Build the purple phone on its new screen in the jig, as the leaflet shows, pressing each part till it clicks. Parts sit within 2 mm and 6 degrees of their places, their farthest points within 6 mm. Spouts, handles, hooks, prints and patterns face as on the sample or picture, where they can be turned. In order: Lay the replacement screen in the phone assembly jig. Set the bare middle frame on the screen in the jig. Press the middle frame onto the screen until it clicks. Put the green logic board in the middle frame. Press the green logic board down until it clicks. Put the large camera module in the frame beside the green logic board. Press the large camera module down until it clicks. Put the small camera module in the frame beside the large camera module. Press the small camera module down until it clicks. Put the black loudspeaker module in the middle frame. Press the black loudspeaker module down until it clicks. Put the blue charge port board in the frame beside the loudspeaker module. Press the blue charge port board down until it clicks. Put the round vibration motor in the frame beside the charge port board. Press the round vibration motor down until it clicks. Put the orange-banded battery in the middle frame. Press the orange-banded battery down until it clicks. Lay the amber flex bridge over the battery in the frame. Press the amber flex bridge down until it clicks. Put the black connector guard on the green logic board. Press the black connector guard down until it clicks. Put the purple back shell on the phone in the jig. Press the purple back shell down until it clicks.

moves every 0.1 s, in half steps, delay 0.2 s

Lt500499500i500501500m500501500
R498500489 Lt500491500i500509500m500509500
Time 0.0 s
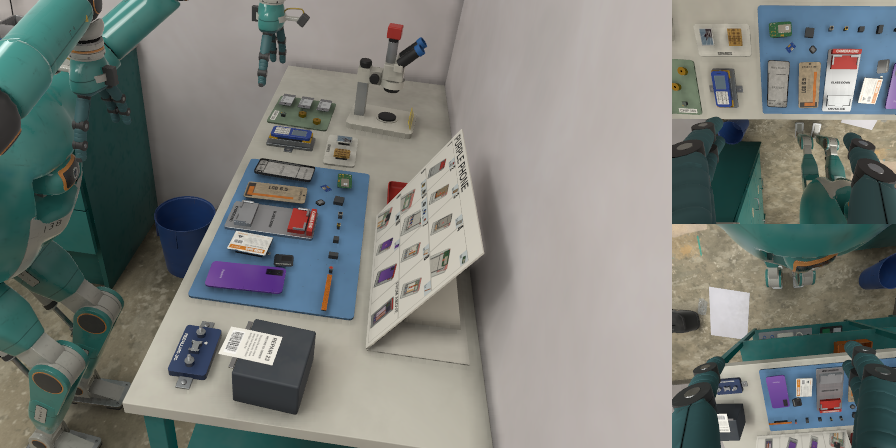C537 R399623472500600500514500599126t500425646i512574647m488574647e394581398 L467616550500600500485500401126t500575645i512426647m488426647e409584590

R498500471 Lt500488500i500512500m500512500
R495500446 Lt500489500i500511500m500511500
R491500425 Lt500491500i500511500m500511500
R489500410 Lt500493500i500511500m500511500
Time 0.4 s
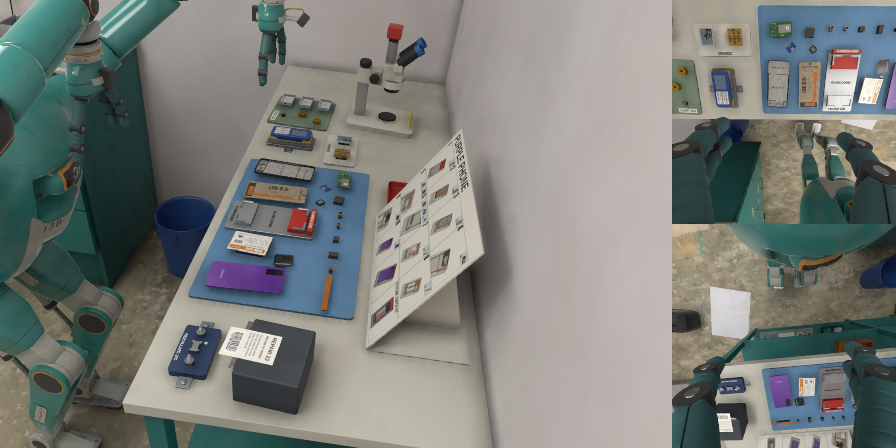C537 R398623468500600500514500599126t500425646i512574647m488574647e393581396 L467616551500600500485500401113t500566646i512436647m488436647e409584590

R489500404e440528421 Lt500494500i500511500m500511500
R489502402e431530425 Lt500494500i500510500m500510500
R489502402e428534431 Lt500494500i500504500m500504500
R491500404 Lt500493500i500504500m500504500
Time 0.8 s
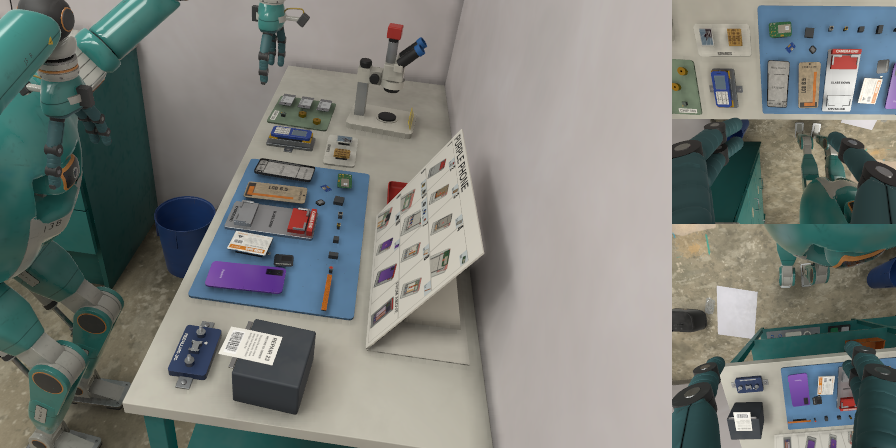C537 R396623448500600501514499599126t500425646i512574647m488574647e383587380 L467616550500600500485500401092t500557646i512448647m488448647e409583590

R489498410 Lt500499500i500501500m500501500
R492500427 Lt500490500i500512499m500512499
R495500446 Lt500499500i500502500m500502500
R498500469 Lt500497500i500501500m500501500
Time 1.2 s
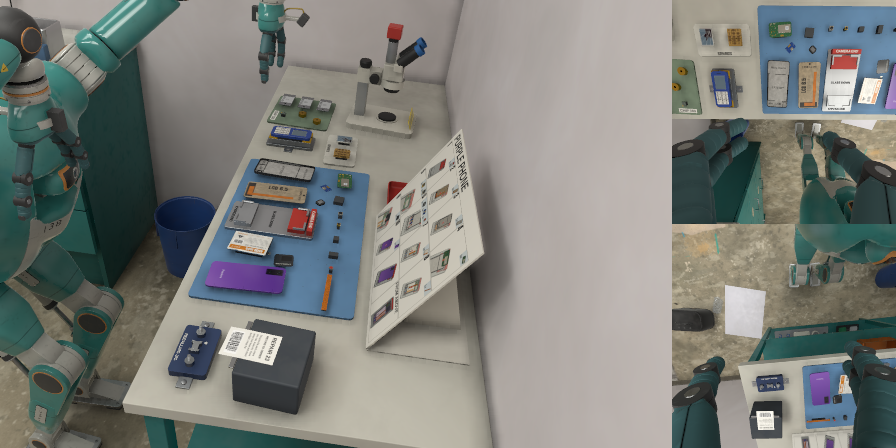C537 R394623428500600501514499599126t500425646i512574647m488574647e367595366 L467616550500600500485500401083t500552646i512452647m488452647e409584590

Lt500500499i500496500m500496500
R500500498
hold
hold
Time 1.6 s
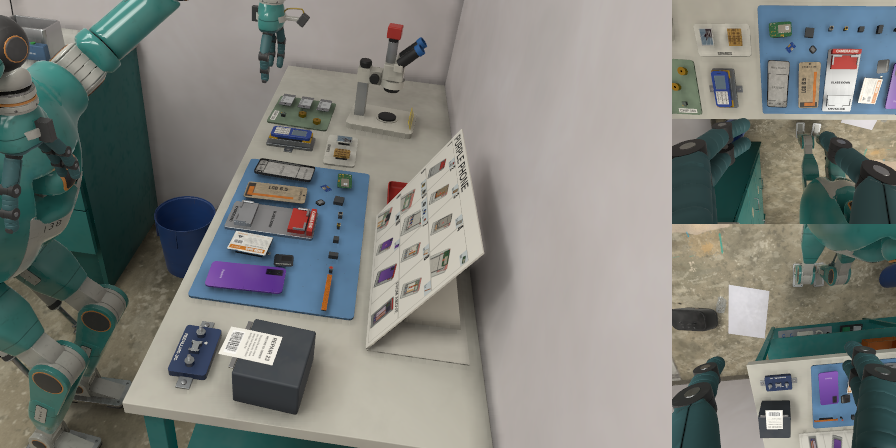C537 R394623422500600501514499599126t500425646i512574647m488574647e361598362 L467616550500600500485500401076t500548646i512455647m488455647e409584590

B503498500
B511492500
B522483500
B532476500
B539471500
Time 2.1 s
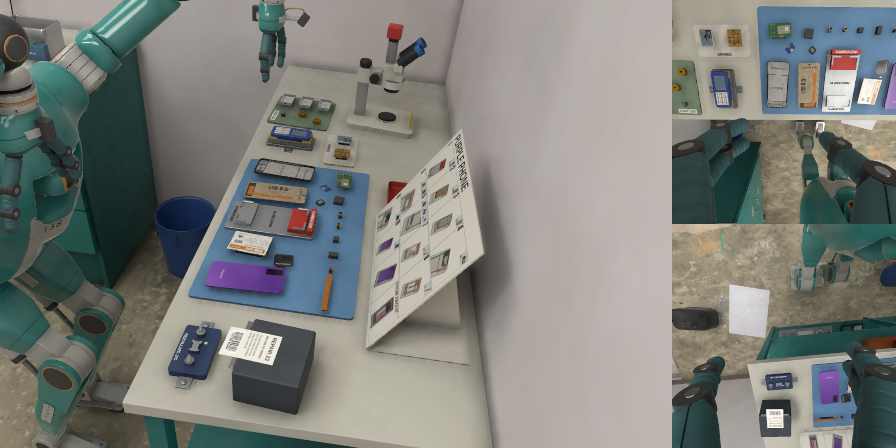C537 R394623421500600500514500599126t500425646i512574647m488574647e363598361 L468616550501600499485499401077t500547645i512454647m488454647e411584589

B541470500
B540470500
B536473500
B529478501
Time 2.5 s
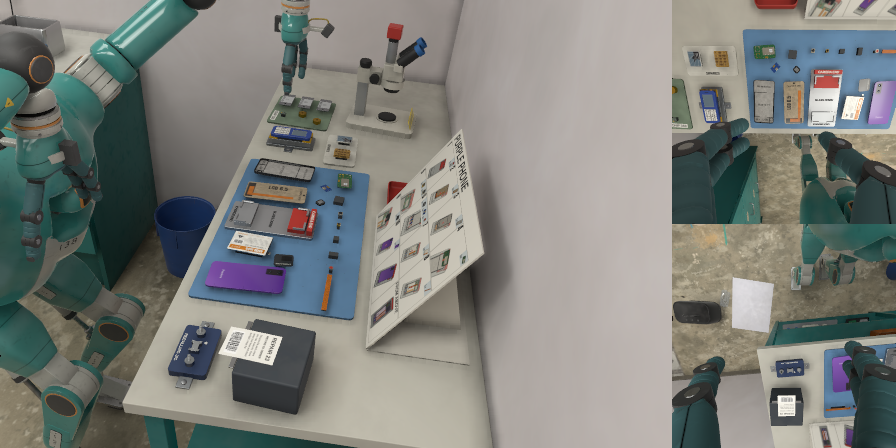C537 R411623404500600500514500599126t500425646i512574647m488574647e380598343 L485616533500600500485500401077t500547645i512454647m488454647e428584571

B520485501
B509494500
hold
hold
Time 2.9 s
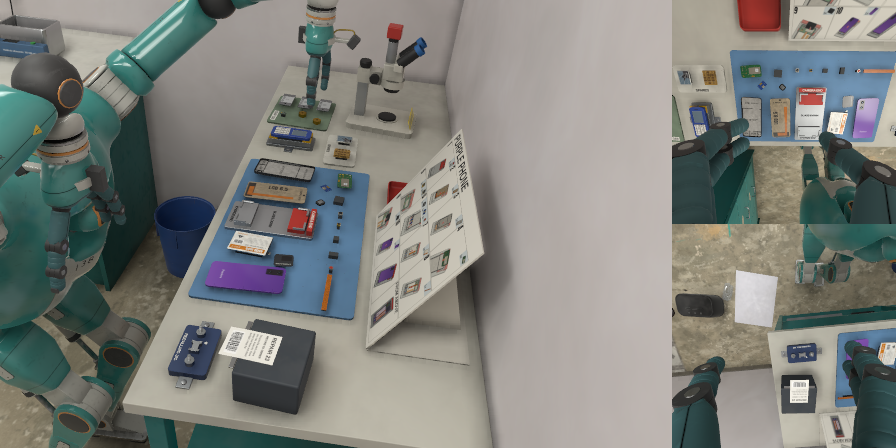C537 R422624394500600501514499599126t500425646i512574647m488574647e388598335 L495616523500600500485500401077t500547645i512454647m488454647e436584563

hold
hold
hold
hold
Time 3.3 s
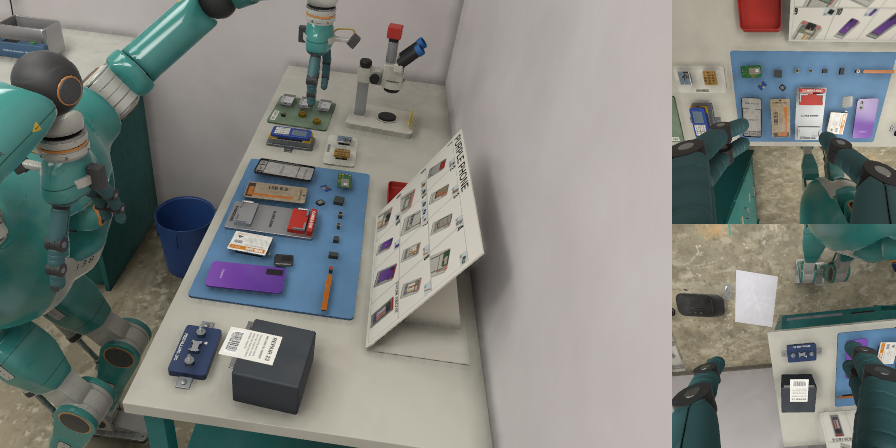C537 R421623395500600500514500599126t500425646i512574647m488574647e388598335 L494616524500600499485500401077t500547645i512454647m488454647e436584563

hold
hold
L500506498
L500518498500500502500
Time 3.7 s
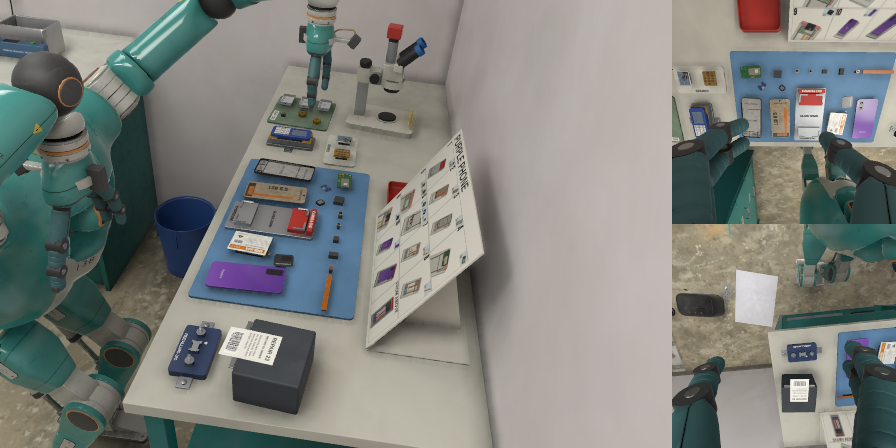C537 R421623395500600500514500599126t500425646i512574647m488574647e388598335 L495616523500600500485500401077t500547645i512454647m488454647e436584563

L498532500e508520512
L498544498501500504500e511530515
L496556497501500506500e513536517
L493564496e510536520
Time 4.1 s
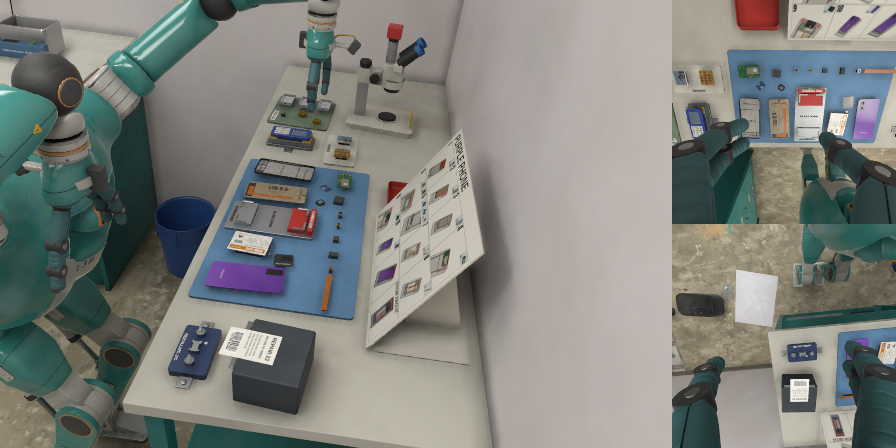C537 R421623394500600500514500599126t500425646i512574647m488574647e389598335 L495620523500600499485499401077t500547645i512454647m488454647e437586564

L488570500499500504500e507544528
L485574503499500504500e506550530
L481576504499498504500e504554531
L477574504e498550532
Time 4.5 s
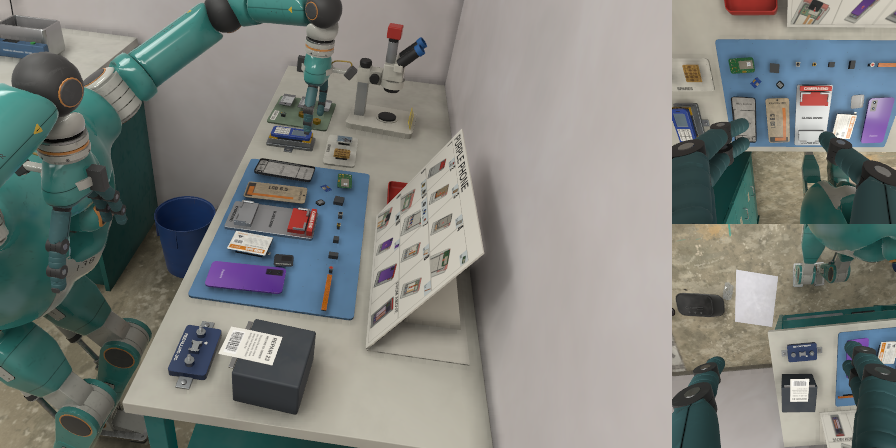C537 R421623394500600500514500599126t500425646i512574647m488574647e389598335 L493633522496600500485499401077t500547645i512454647m488454647e440594569

L472572507500496500500e491548535
L470566508e487546534
L467560512500496500500e483542533
L467554512500494498500e479536533
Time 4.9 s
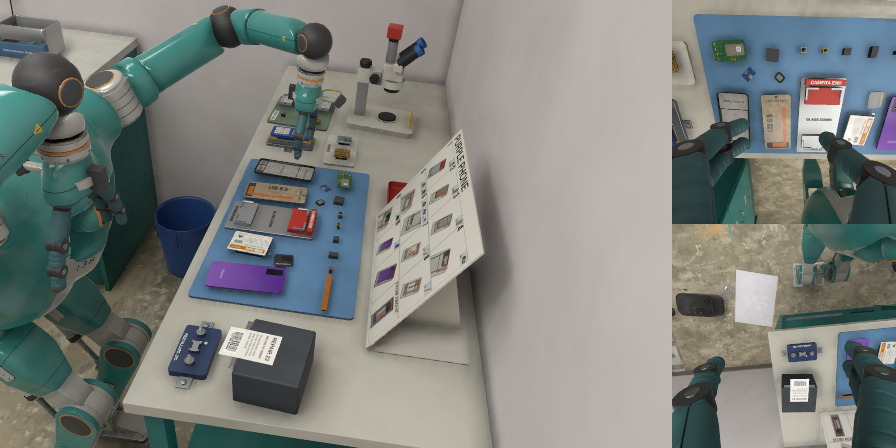C537 R421623394500600500514500599126t500425646i512574647m488574647e389598335 L488650523495600500487499401077t500547645i512454647m488454647e439605576

L467548512501494496500e475530532
L469540512501496496500e476526528
L471532511501496496500e477520524
L474526509501496496500e480514518
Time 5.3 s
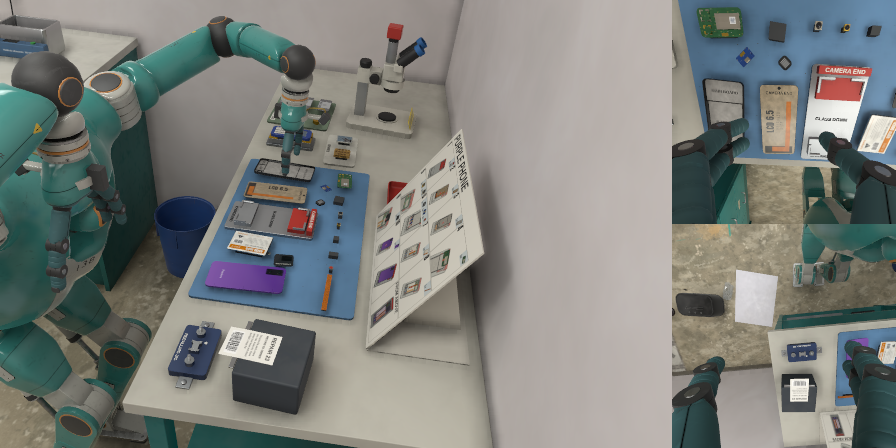C537 R421623394500600500514500599126t500425646i512574647m488574647e389598335 L480663526497600500491500400077t500547645i512454647m488454647e434614584

L478522508e483510515
L484516507502498498500e490508508
L489510502e495506505
hold
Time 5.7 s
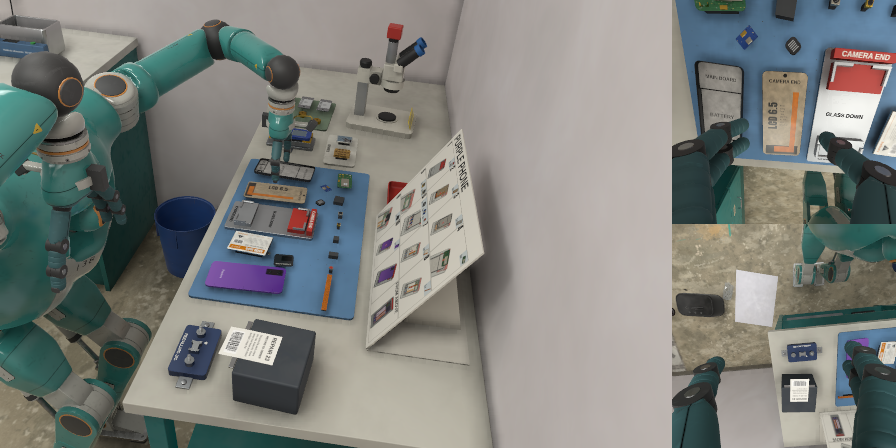C537 R421623394500600500514500599126t500425646i512574647m488574647e388598335 L475668528499600501493501400077t500547645i512454647m488454647e430616587

hold
hold
L500514502
L500530502
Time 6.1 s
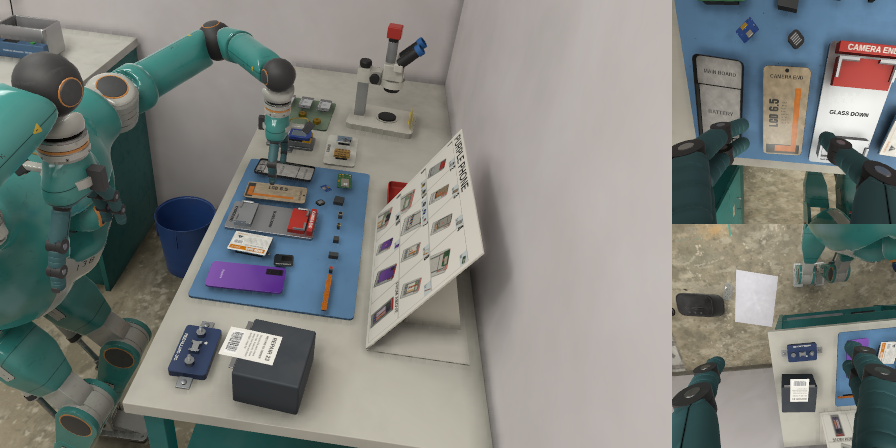C537 R421623394500600500514500599126t500425646i512574647m488574647e389598335 L474669528500600501494501400077t500547645i512454647m488454647e430617588

L500548502
L498558500
L498554500500502500500
L500544500
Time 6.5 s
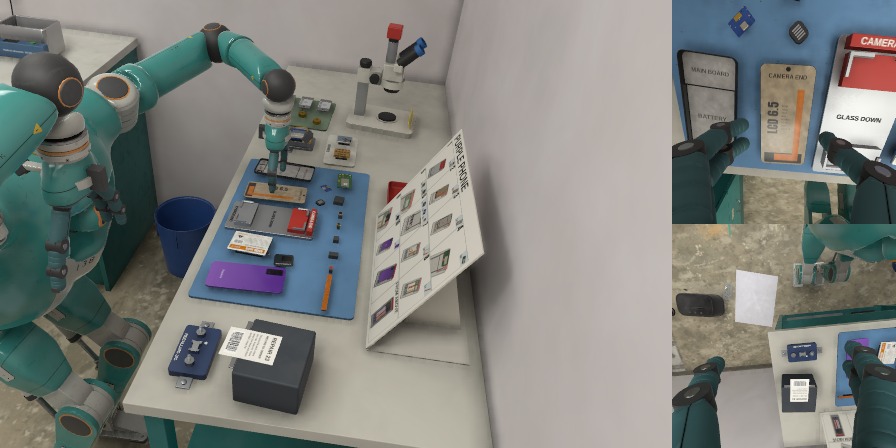C537 R421623394500600500514500599126t500425646i512574647m488574647e389598335 L474677529500600502494502400077t500547645i512454647m488454647e430619588

L500530500
L500520500
hold
hold
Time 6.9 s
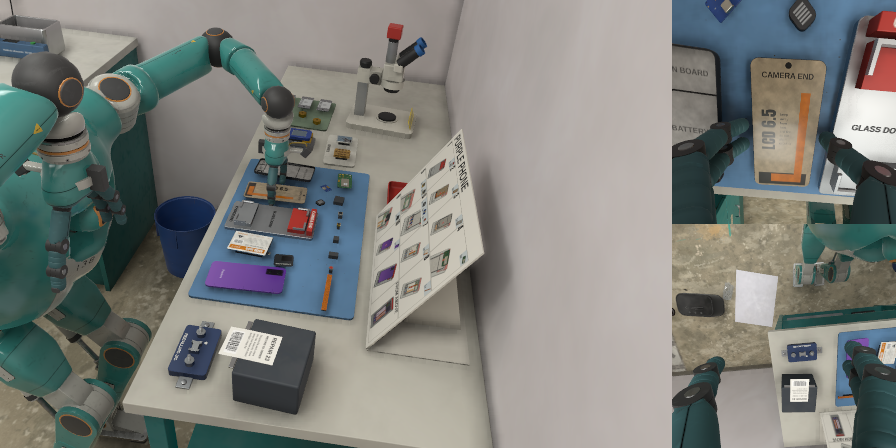C537 R421623394500600500514500599126t500425646i512574647m488574647e389598335 L474686529500600501493501400076t500547645i512454647m488454647e430622588

hold
Lt500495500i500505500m500505500
hold
Li500505500m500505500
Li500502500m500502500
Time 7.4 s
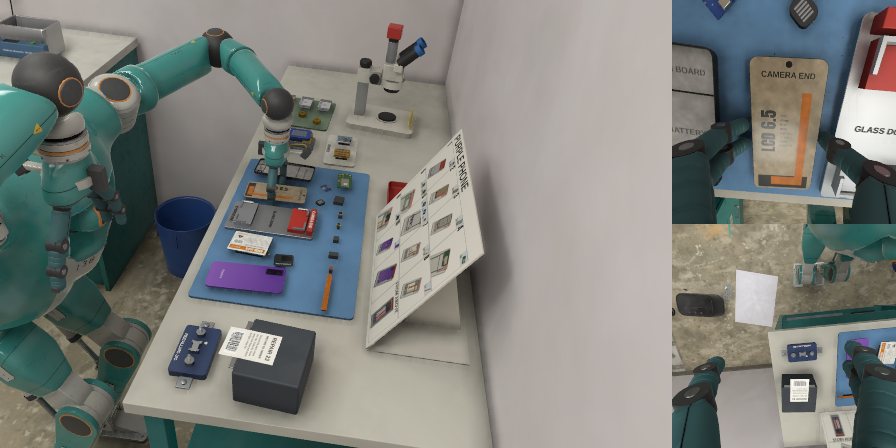C537 R421623394500600500514500599126t500425646i512574647m488574647e389598335 L474686529500600501493501400072t500545645i512456647m488456647e430622588

Lt500495500i500503500m500503500
hold
Lt500494500i500504500
Lm500504500
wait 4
L500496500
L500492500
L500480500
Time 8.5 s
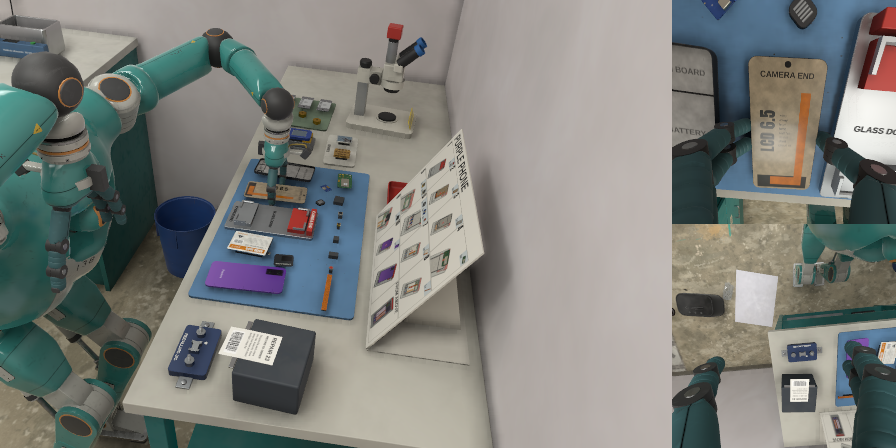C537 R421623394500600500514500599126t500425646i512574647m488574647e389598335 L474686529500600501493501400068t500543645i512458647m488458647e430622588

L501468494
L500460471500502500500
L501460445
L501474423500502500500
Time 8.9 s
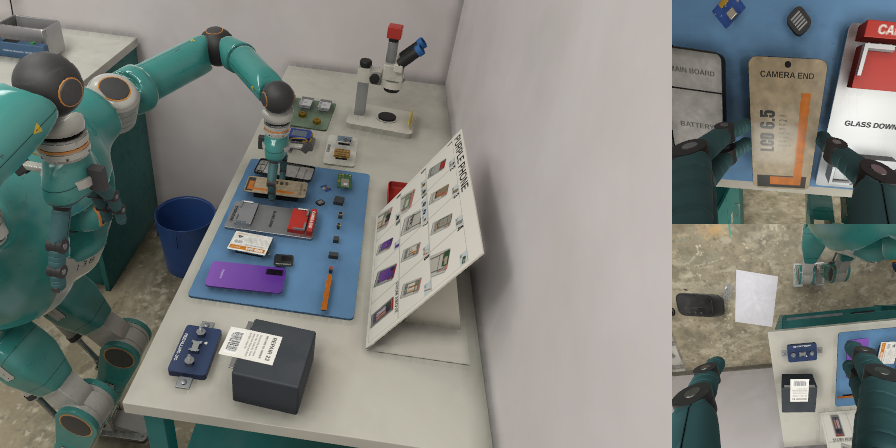C537 R421623394500600500514500599126t500425646i512574647m488574647e389598335 L474681528500600501493501400068t500542645i512458647m488458647e430621588

L500492408500504500500e566514448
L500506410e563514441
L498516426500502500500
L499524455
